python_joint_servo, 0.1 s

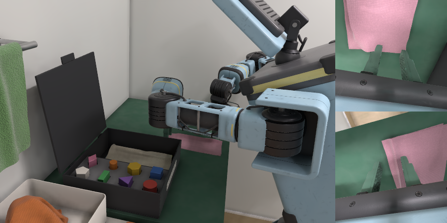R joints 115 47 -103 131 -102 80 -113, 372 -180 40, 1 0 -100, -30 95 0, 37. L joints 111 1 -94 70 85 -85 81, 530 -47 40, 0 1 -100, -19 98 1, 34. Torso joints 394. Base. Camera -6 925 629, 45 -80 -40, -86 -51 6
right.servo_j([2.015, 0.827, -1.800, 2.282, -1.772, 1.394, -1.972])
right.gripper.move(0.037)
left.servo_j([1.937, 0.012, -1.638, 1.220, 1.479, -1.479, 1.409])
left.gripper.move(0.034)
torso.move(0.394)
base.move(0.000, 0.000, 0.000)

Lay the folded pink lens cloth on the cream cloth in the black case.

right.servo_j([2.013, 0.827, -1.801, 2.281, -1.775, 1.392, -1.972])
left.servo_j([1.933, -0.047, -1.625, 1.151, 1.477, -1.482, 1.433])
